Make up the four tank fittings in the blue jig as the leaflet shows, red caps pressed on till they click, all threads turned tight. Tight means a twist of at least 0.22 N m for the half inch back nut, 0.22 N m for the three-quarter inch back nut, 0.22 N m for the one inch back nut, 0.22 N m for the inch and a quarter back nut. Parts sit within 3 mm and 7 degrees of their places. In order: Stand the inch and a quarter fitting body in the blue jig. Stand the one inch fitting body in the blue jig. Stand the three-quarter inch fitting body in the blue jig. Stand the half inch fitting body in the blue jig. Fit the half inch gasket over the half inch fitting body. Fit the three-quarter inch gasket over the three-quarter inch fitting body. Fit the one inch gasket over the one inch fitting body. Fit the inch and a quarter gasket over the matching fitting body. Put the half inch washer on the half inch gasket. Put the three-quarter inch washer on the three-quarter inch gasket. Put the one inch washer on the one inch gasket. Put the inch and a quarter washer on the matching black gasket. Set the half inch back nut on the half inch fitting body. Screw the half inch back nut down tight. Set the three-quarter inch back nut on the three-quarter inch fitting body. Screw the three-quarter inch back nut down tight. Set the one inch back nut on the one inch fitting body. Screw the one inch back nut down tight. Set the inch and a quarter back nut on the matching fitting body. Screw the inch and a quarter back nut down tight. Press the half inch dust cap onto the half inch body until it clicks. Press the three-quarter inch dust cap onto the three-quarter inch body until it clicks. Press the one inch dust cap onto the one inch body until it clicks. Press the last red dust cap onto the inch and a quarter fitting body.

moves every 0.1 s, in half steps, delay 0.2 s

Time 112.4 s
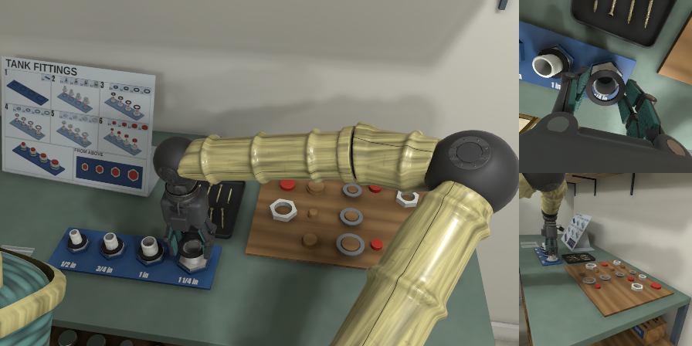C542 R464695411500600500599500483059e569605364

hold
R499502503
hold
R499504503
R499506503
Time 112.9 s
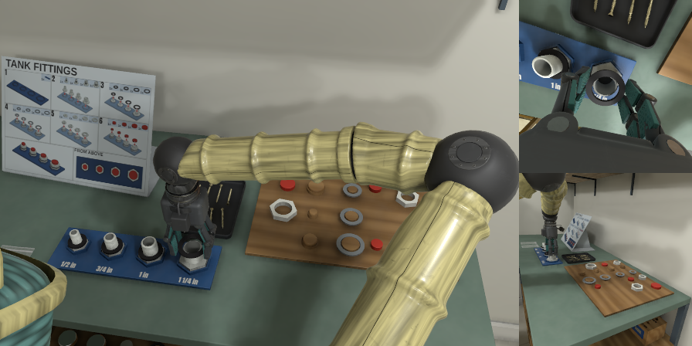C542 R464696412500600500599500483059e569605364

R498506501
R500504500
R500504500
R500504500
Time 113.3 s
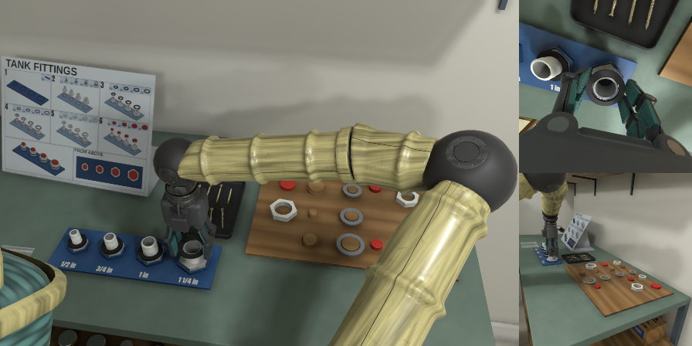C542 R464697412501600500599499483059e569606365

hold
hold
R499500498
hold
hold
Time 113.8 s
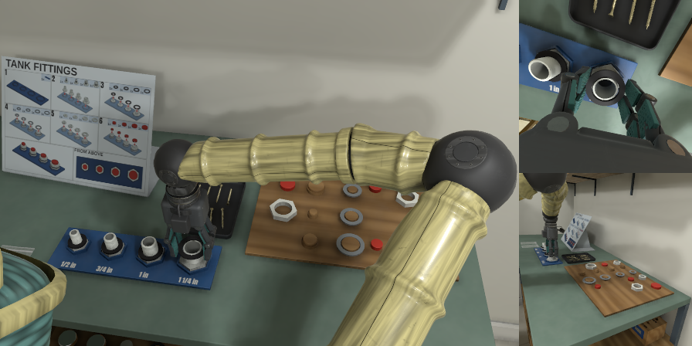C542 R464697412501600500599499483059e569606365

hold
R500502500
R500504500
R497506499
R497510499
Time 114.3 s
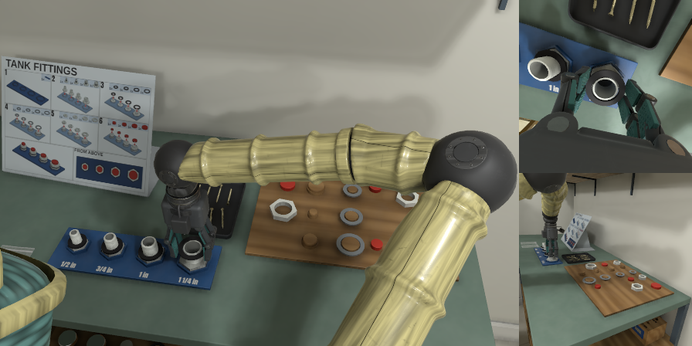C542 R464698412501600500599499483059e569606365

R500514500
R500514500
R500514500
R498514501501500502514
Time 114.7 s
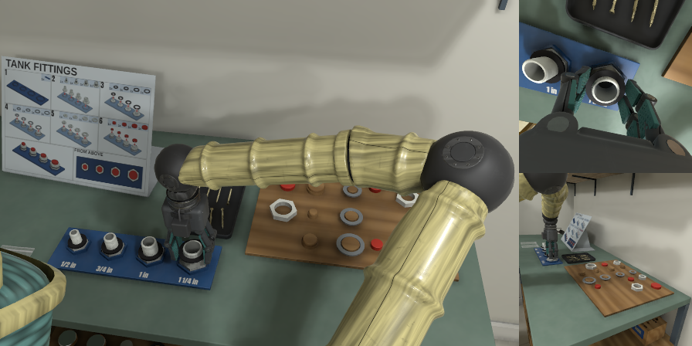C542 R464700412501600500599499483059e568607366

hold
R500502500
hold
hold
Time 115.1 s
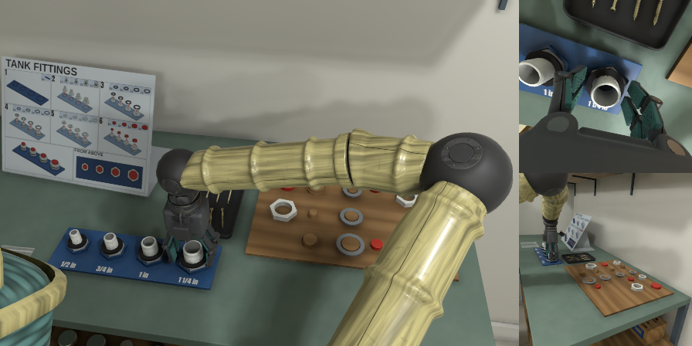C542 R464703412500600500599500483073e569608366

hold
R500490500e502502499
R500474500e502496495
R503454503499502498500e504482486
R511440509499504498482e507476478
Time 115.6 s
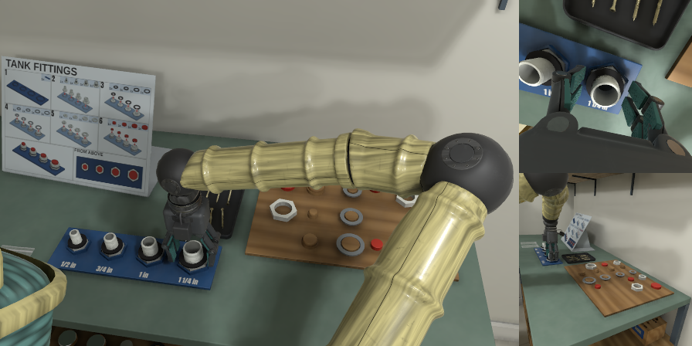C542 R464702412500600500599500483073e569608366

R534446524500512500500e520486472
R559464541500522500500e530496471
R574482555498528501500e533506474
R580494559500530500500e532510476
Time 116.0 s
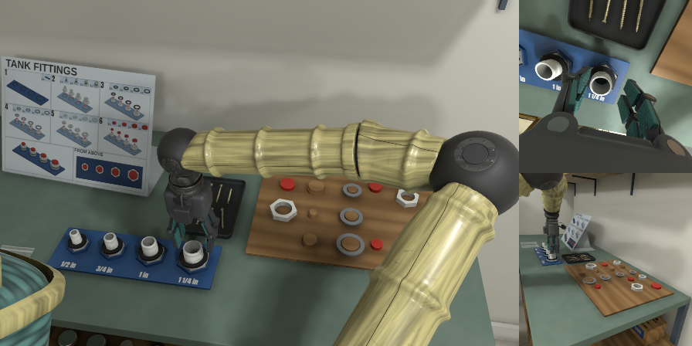C542 R467691414500600500598500479055e571604362

R580498559500530500500e529512479
R580498559500530500500e525512481
R582500561501532497500e522512484
R582498561501532497500e517510488
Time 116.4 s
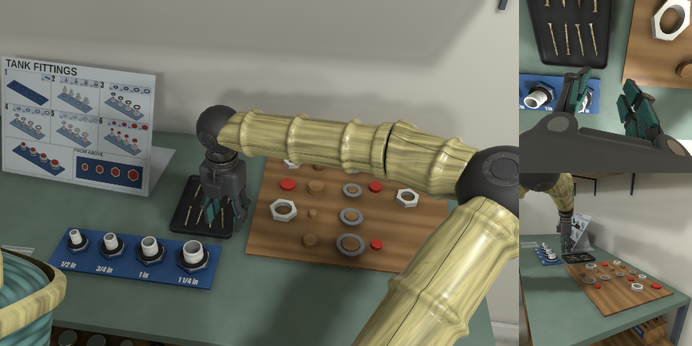C542 R484688427499600499591500458055e578606356

R580498559502530499500e516510490
R580498559502530499500e513510494
R580498561499530498500e508510497
R580500561499532498500e504510501
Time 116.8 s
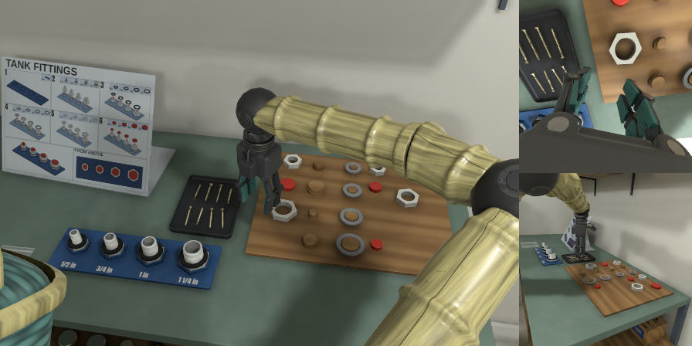C542 R502688440499600499578500438055e583609353

R580502559502530499500e503510503
R580504559502526499500e502512506
R582508560502524499500e499516511
R581514563501520497500e496518514
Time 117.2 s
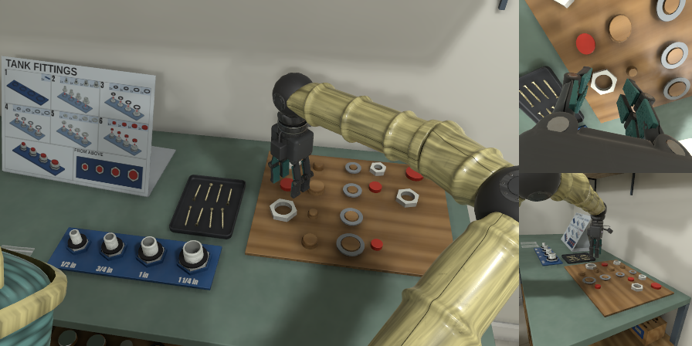C542 R520688453499600499562500422055e584611353

R580518561501518497500e494522519
R580522561502514499500e493524522
R580528559502510499500e492530526
R577530558501508497500e489534529
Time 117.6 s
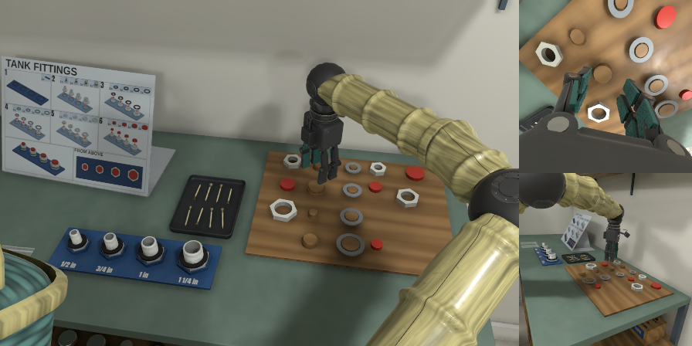C542 R538691466500600499549499413055e584616356

R569530552501506497500
R557528544
R538520531502500499500
R521512518
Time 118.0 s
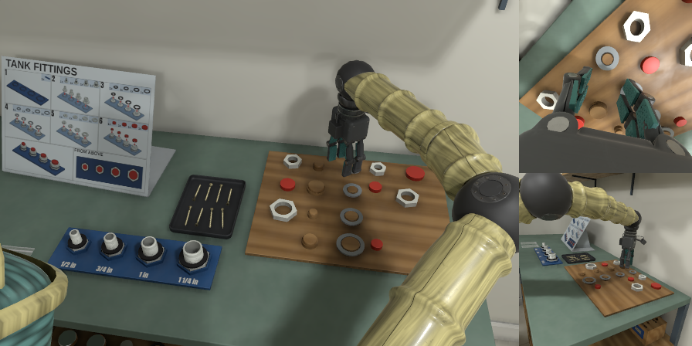C542 R556697478500600499543499410055e581623362

R507504508
R501500502
hold
hold
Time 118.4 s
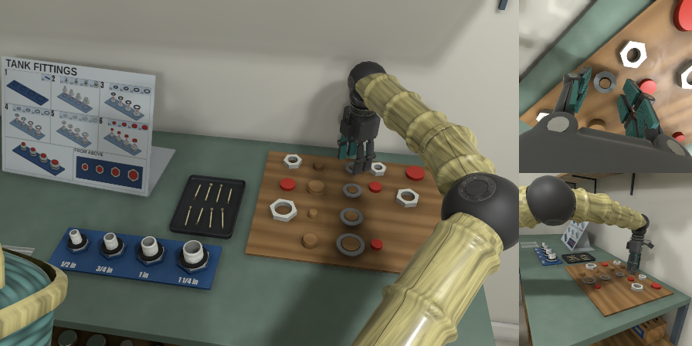C542 R562701483500600500542500409055e580626365

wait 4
R498498501
hold
hold
hold
R498508501
R498516501
R500520500
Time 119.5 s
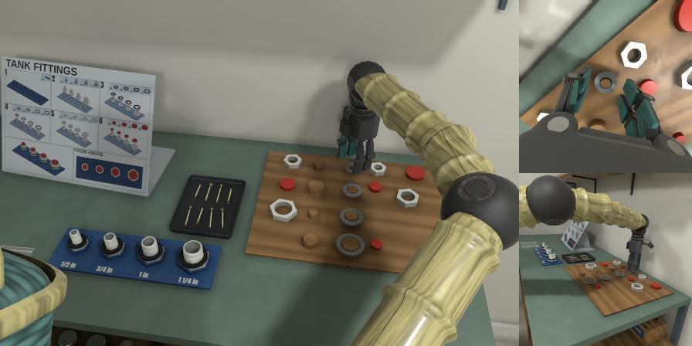C542 R562700483500600500543500410055e579625365

R500516500
R500508500
hold
R498498501500500500477
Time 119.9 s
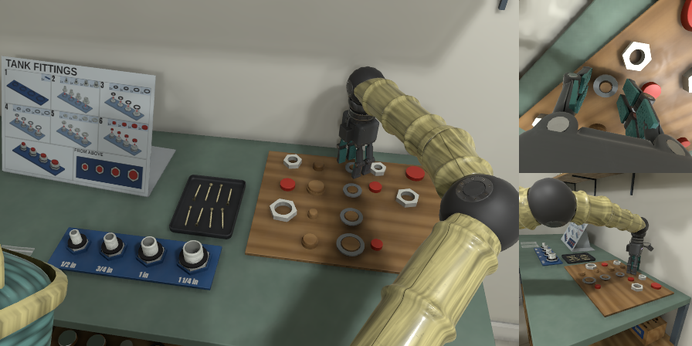C542 R562704483500600500543500410055e580627366

hold
hold
hold
hold
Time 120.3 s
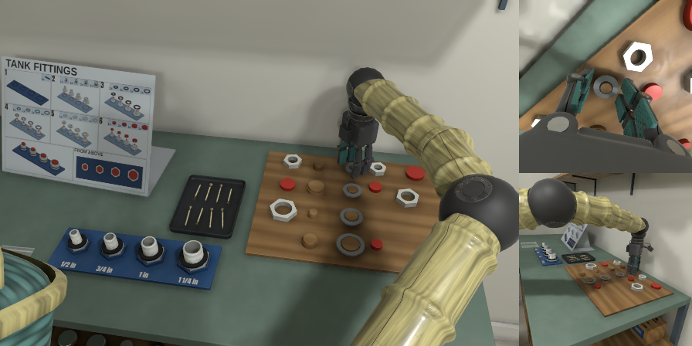C542 R562705483500600500543500410039e579627366

hold
R499486498
R495472498e501492496
R478458491500496500500e502484493
R456454483500492500500e499474492
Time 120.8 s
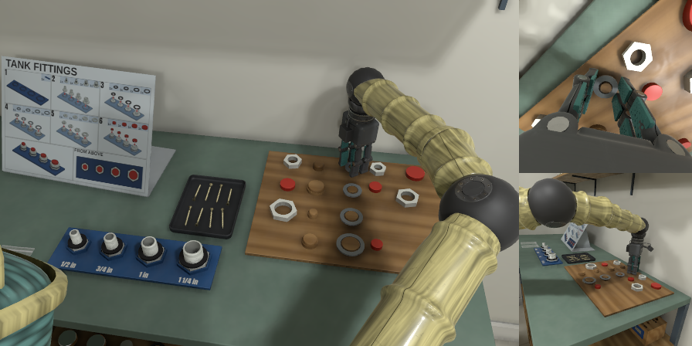C542 R562704483500600500543500410037e579626366

R427466472499488498500e499472490
R404484466499484498500e497478492
R396496462498482501500e494480496
R395496460499482503500e491480499
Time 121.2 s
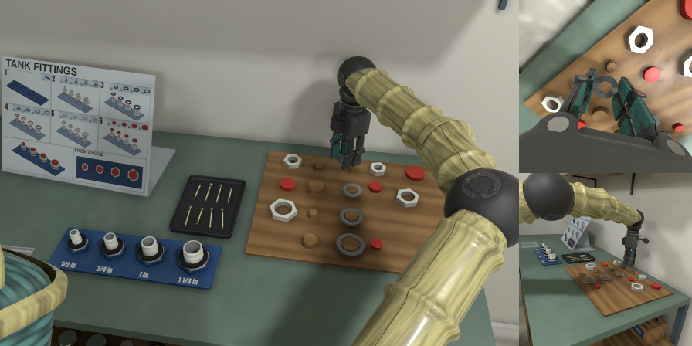C542 R553695480500600500547500412037e580622364

R393496461501484502500e490482501
R391494461500482500500e485484505
R393494461498482501500e482484508
R393496461498482501500e477484512
